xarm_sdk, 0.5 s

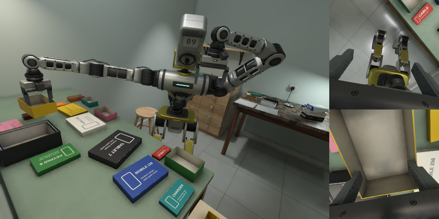R 329 -708 149, 1 0 -100, -90 43 0, 85. L 255 113 354, 0 0 -100, 0 -100 0, 110. Base. Camera 1002 -29 526, -91 -6 -41, -12 99 11
right.set_servo_cartesian([328.6, -708.2, 149.4, -179.7, 0.4, -115.7])
right.set_gripper_position(655)
left.set_servo_cartesian([254.9, 113.1, 354.5, 180.0, 0.0, 0.0])
left.set_gripper_position(850)
base.move(0.0, 0.0, 0.0)

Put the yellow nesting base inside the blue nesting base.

right.set_servo_cartesian([357.2, -681.3, 152.4, -180.0, 0.2, -95.3])
right.set_gripper_position(683)
left.set_servo_cartesian([255.0, 112.9, 354.5, 180.0, 0.0, 0.0])
